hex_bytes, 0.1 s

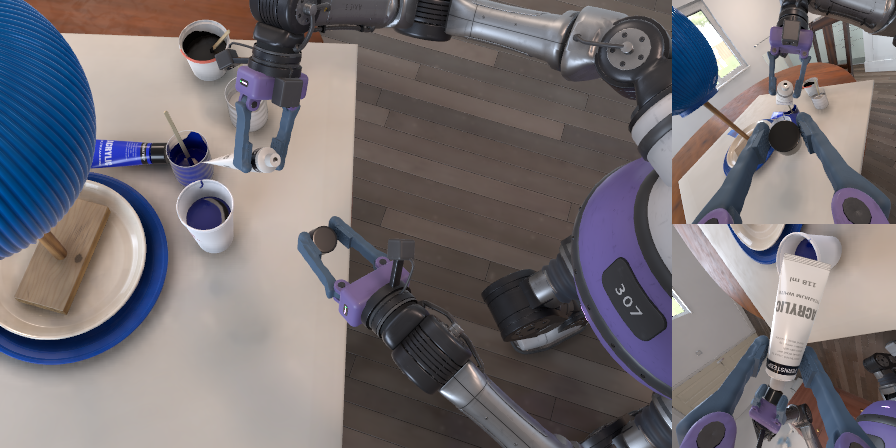R -99 1011 542, -18 70 -69, 76 55 35, 37. L -13 991 416, -60 20 77, 80 24 55, 32. Camera 1268, 0 92 40, 100 0 0

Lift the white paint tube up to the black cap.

74286D8AF84B7918C1A9C8498358167CC86283AC72
